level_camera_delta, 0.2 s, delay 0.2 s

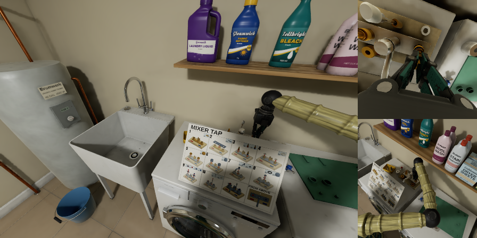R 469 500 581, 0 100 -1, 93 0 -36, 7. Base. Camera 1476, 0 56 83, 100 0 0

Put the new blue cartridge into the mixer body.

R501509501501500500493 B500500500
